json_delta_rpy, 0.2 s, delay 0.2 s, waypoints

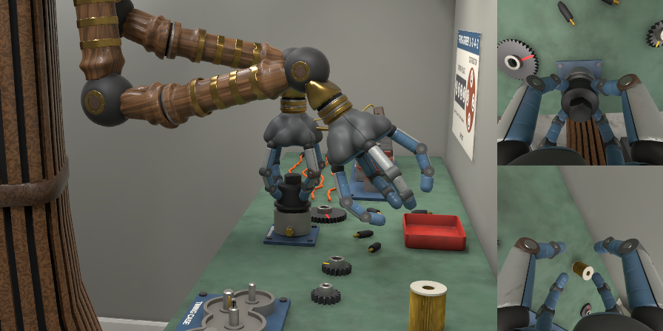R 618 -550 188, 53 -31 -79, -15 -95 27, 79, tips 0 -50 179, 49 0 179, 0 49 179, -49 0 179. L 513 -161 114, 0 0 -100, 40 -92 0, 63, tips 0 41 178, 42 0 178, 0 -42 178, -41 0 178. Base. Camera 174 -1655 500, 15 97 -21, 99 -16 0

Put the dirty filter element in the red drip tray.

{"right": {"position": {"x": 0.6, "y": 0.4, "z": -0.2}, "thumb": {"thumb_x": 0.0, "thumb_y": 0.0, "thumb_z": 0.1}, "index": {"index_x": 0.4, "index_y": 0.0, "index_z": 0.1}, "middle": {"middle_x": 0.0, "middle_y": 0.4, "middle_z": 0.1}, "ring": {"ring_x": -0.4, "ring_y": 0.0, "ring_z": 0.1}}, "left": {"position": {"x": -0.3, "y": -0.1, "z": 6.6}, "rotation": {"roll": 0.0, "pitch": 0.1, "yaw": 8.2}, "grip": 0.25, "thumb": {"thumb_x": 0.0, "thumb_y": -20.2, "thumb_z": -9.2}, "index": {"index_x": -31.1, "index_y": -0.1, "index_z": -14.8}, "middle": {"middle_x": -0.2, "middle_y": 29.7, "middle_z": -14.4}, "ring": {"ring_x": 30.7, "ring_y": -0.1, "ring_z": -14.7}}, "base": {"forward": 0.0, "left": 0.2, "turn_left": 0.0}}
